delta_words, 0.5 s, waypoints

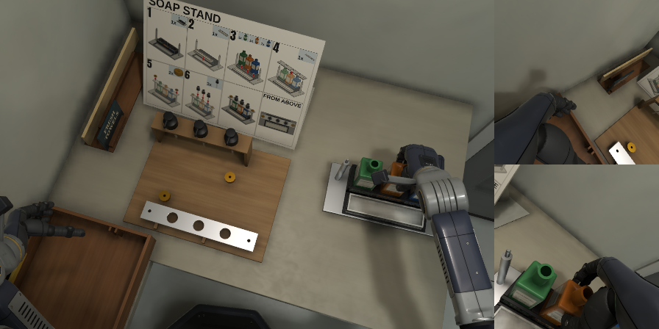R 335 947 331, -1 100 1, 24 -1 97, 43, tips 15 17 124, 24 75 125, 6 75 125, -10 43 56, -22 42 51. L -375 875 211, 59 75 30, 75 -39 -53, 96, tips 15 12 123, 21 -106 124, 4 -106 125, -13 -107 122, -28 -104 102. Base. Camera 1072, -1 94 35, 100 1 0

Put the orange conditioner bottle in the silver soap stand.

R down 11 tipaway 0 close 13t500502500i500499500m500500500r500500500l500500500 L right 0 tipaway 0 B500500500
